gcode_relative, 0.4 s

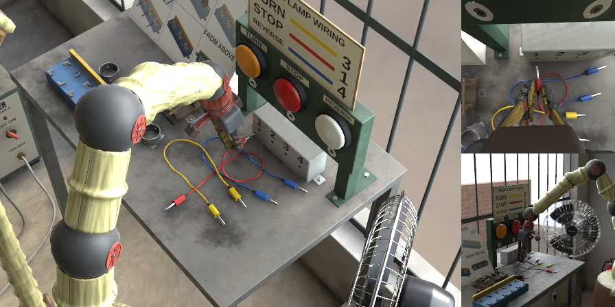R 544 319 909, 26 5 -97, 18 -98 0, 15. Camera -30 -650 2345, 30 52 -80, 86 -51 0

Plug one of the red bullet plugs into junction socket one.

G91 G1 X4.9 Y-0.1 Z-3.1 A0.2 B-0.2 C-0.4 S0.3
